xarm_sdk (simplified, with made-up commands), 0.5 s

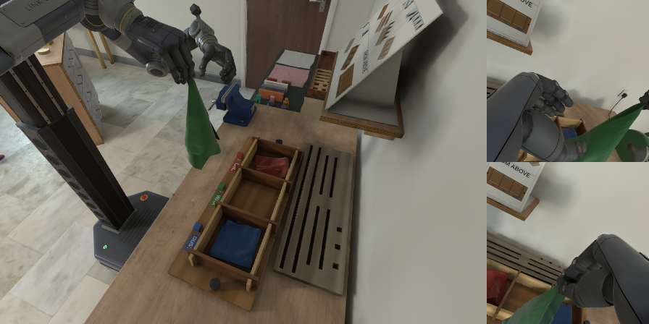R 545 18 446, 31 15 -94, 95 -9 30, 0, tips 13 43 124, 20 51 126, 3 49 126, -12 47 121, -28 49 109. L 534 162 376, 10 -95 -29, -99 -7 -11, 49, tips 15 -15 125, 21 -79 126, 4 -79 126, -13 -79 122, -28 -81 110. Base. Camera 851 -439 720, -23 64 -74, 94 35 1
right.set_servo_cartesian([545.5, 17.8, 446.0, 162.2, -9.5, 87.7])
right.set_gripper_position(0)
right.move_thumb(13.0, 42.9, 124.4)
right.move_index(20.1, 50.7, 125.7)
right.move_middle(2.8, 49.2, 125.9)
right.move_ring(-12.1, 46.9, 121.2)
right.move_little(-28.0, 49.0, 109.3)
left.set_servo_cartesian([534.2, 161.8, 376.0, -159.8, -71.7, -105.3])
left.set_gripper_position(434)
left.move_thumb(14.9, -14.7, 124.6)
left.move_index(20.9, -78.7, 125.7)
left.move_middle(4.1, -78.9, 125.6)
left.move_ring(-12.7, -79.3, 121.9)
left.move_little(-27.7, -81.4, 109.7)
base.move(0.0, 0.0, 0.0)

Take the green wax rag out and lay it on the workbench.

right.set_servo_cartesian([552.0, 17.7, 448.6, 156.4, -2.4, 84.8])
right.set_gripper_position(4)
right.move_thumb(17.3, 64.3, 115.4)
right.move_index(20.0, 37.9, 120.1)
right.move_middle(4.1, 42.6, 122.6)
right.move_ring(-12.1, 46.7, 121.1)
right.move_little(-27.9, 49.0, 109.3)
left.set_servo_cartesian([523.8, 168.1, 343.5, -161.8, -76.3, -99.0])
left.set_gripper_position(423)
left.move_thumb(14.9, -15.7, 124.6)
left.move_index(21.0, -77.7, 125.7)
left.move_middle(4.1, -78.3, 125.6)
left.move_ring(-12.7, -78.3, 121.9)
left.move_little(-27.7, -80.4, 108.7)
